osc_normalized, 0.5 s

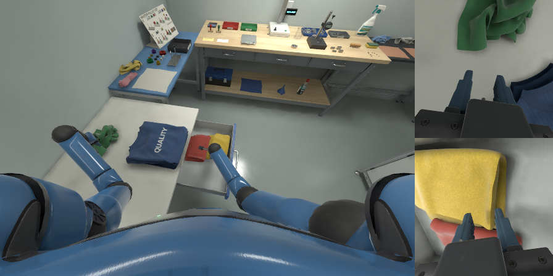R 546 -47 729, 35 -2 -94, -93 8 -35, 36. L 470 619 971, 27 26 -93, 68 -73 0, 36. Base. Head 0 57. Camera 100 0 1632, 54 0 -84, 0 -100 0

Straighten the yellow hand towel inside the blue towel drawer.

[0.014, 0.013, -0.062, 0.000, 0.078, 0.000, 0.24, 0.000, 0.000, 0.000, 0.000, 0.000, 0.000, 0.22, 0.000, 0.000, 0.000, 0.000, 0.000]
